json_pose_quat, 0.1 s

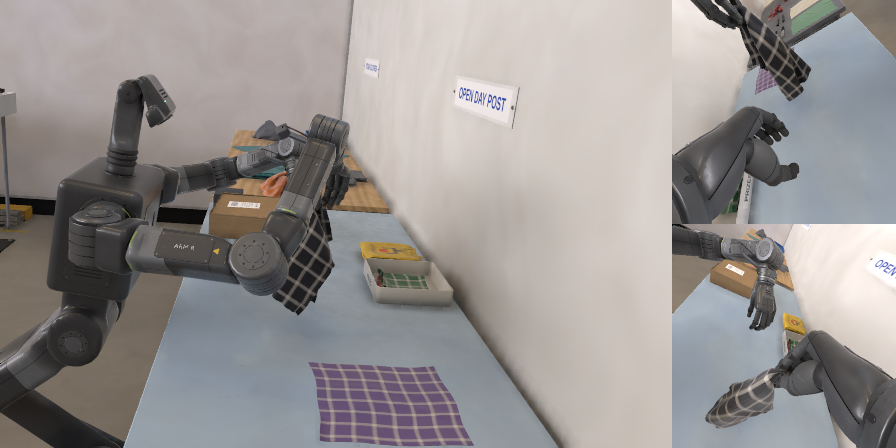R 489 -20 328, -8 18 -98, 34 93 14, 0, tips 15 37 125, 20 51 126, 4 47 126, -13 47 122, -27 49 109. L 449 229 192, -7 -2 -100, -35 94 0, 45, tips 15 -16 124, 21 -77 125, 4 -77 125, -13 -77 122, -27 -79 109. Base. Camera 361 -1386 674, 12 95 -28, 99 -10 10
{"right": {"position": [0.489, -0.020, 0.328], "rotation": [0.055, -0.168, -0.981, -0.080], "gripper": 0.000, "thumb": [0.015, 0.037, 0.125], "index": [0.020, 0.051, 0.126], "middle": [0.004, 0.047, 0.126], "ring": [-0.013, 0.047, 0.122], "little": [-0.027, 0.049, 0.109]}, "left": {"position": [0.449, 0.229, 0.192], "rotation": [0.034, 0.175, -0.984, 0.006], "gripper": 0.045, "thumb": [0.015, -0.016, 0.124], "index": [0.021, -0.077, 0.125], "middle": [0.004, -0.077, 0.125], "ring": [-0.013, -0.077, 0.122], "little": [-0.027, -0.079, 0.109]}, "base": [0.000, 0.000, 0.000]}

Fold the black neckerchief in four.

{"right": {"rotation": [0.055, -0.168, -0.981, -0.081], "thumb": [0.017, 0.059, 0.117], "index": [0.020, 0.039, 0.121], "middle": [0.005, 0.042, 0.123], "ring": [-0.013, 0.048, 0.122], "little": [-0.028, 0.049, 0.109]}, "left": {"thumb": [0.015, -0.017, 0.124], "little": [-0.028, -0.079, 0.110]}}
